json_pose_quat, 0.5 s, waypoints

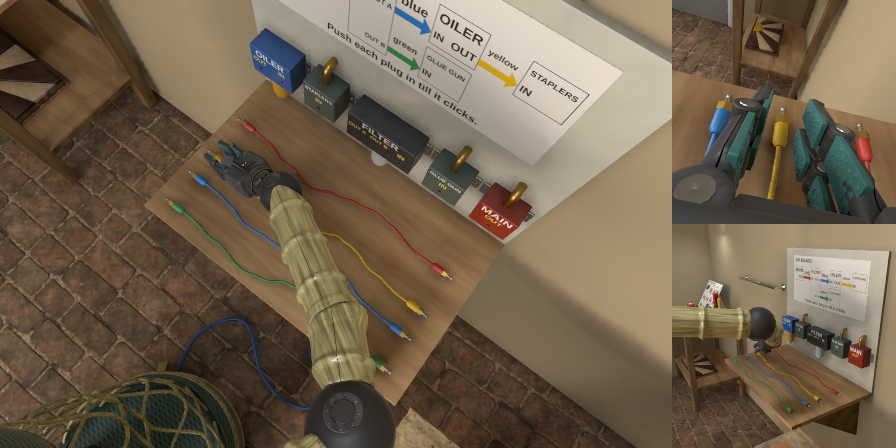R 688 406 860, -19 85 -50, 98 22 1, 30. Camera 591 -126 1851, 21 24 -95, 81 -59 3
{"arm": {"position": [0.688, 0.406, 0.860], "rotation": [0.389, -0.540, -0.677, -0.315], "gripper": 0.030}}

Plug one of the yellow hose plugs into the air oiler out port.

{"arm": {"position": [0.692, 0.420, 0.826], "rotation": [0.397, -0.522, -0.691, -0.305]}}
